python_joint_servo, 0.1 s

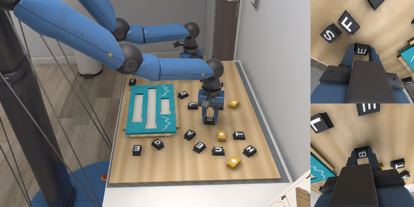R joints -20 40 37 0 -76 -59, 608 -28 815, 0 0 -100, 98 -19 0, 33. L joints 11 23 65 0 -88 -67, 560 310 813, -1 0 -100, -83 -56 1, 45. Torso joints 741. Base. Camera 443 -947 1590, -4 80 -60, 100 1 -6
right.servo_j([-0.341, 0.692, 0.640, 0.000, -1.332, -1.038])
right.gripper.move(0.033)
left.servo_j([0.195, 0.396, 1.141, 0.002, -1.545, -1.170])
left.gripper.move(0.045)
torso.move(0.741)
base.move(0.000, 0.000, 0.000)

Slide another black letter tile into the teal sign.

right.servo_j([-0.341, 0.673, 0.704, 0.000, -1.376, -1.038])
right.gripper.move(0.024)
left.servo_j([0.196, 0.397, 1.139, 0.002, -1.542, -1.170])
left.gripper.move(0.026)
